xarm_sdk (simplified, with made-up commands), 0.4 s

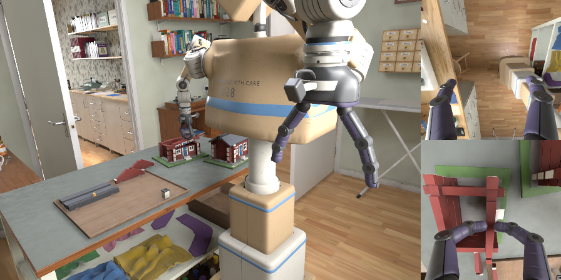R -155 -600 112, 1 0 -100, 15 99 0, 10, tips 0 -14 130, 0 12 130. L 408 391 398, 0 0 -100, 0 -100 0, 126, tips 0 75 146, 0 -74 147. Base. Camera 809 569 575, -67 -68 -30, -70 71 -5
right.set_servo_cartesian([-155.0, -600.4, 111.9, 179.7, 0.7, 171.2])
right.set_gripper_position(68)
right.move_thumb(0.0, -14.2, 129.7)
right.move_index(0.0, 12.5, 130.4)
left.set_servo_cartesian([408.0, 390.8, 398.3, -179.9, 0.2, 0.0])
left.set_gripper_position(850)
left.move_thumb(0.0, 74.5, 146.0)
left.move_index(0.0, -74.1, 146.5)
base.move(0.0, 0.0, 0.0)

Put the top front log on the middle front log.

right.set_servo_cartesian([-156.9, -600.8, 111.0, 179.6, 6.4, 170.7])
right.set_gripper_position(0)
right.move_thumb(0.0, -2.4, 122.0)
right.move_index(0.0, -5.1, 118.7)
left.set_servo_cartesian([407.7, 391.1, 398.3, -179.9, 0.2, 0.0])
base.move(-0.1, 0.0, 0.0)
